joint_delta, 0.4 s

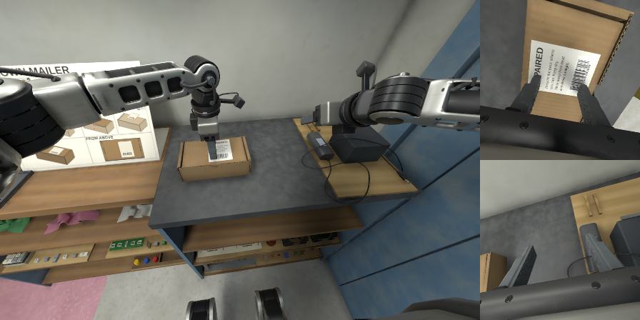R joints 117 73 -122 127 47 -54 73, 497 -284 972, 76 3 -65, -1 -100 -5, 76. L joints 91 12 -93 73 -89 88 -28, 503 23 897, 0 0 -100, -100 -2 0, 56. Torso joints 360. Base. Camera 119 -10 1234, 69 -9 -72, -13 -99 0

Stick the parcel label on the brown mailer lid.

R478351515202896377167500 L509449508453510514503500 B500500500
